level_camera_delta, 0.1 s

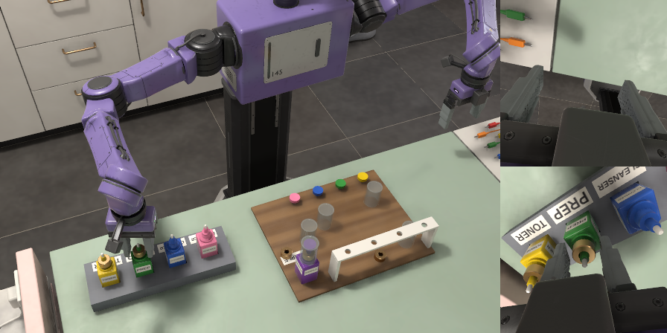R -242 1004 694, 0 100 -1, 100 0 -1, 39. L 562 990 1110, 0 100 0, -91 0 -41, 94. Base. Camera 1971, 0 73 68, 100 0 0

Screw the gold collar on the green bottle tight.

R500500500500500500461 L500500500 B500500500
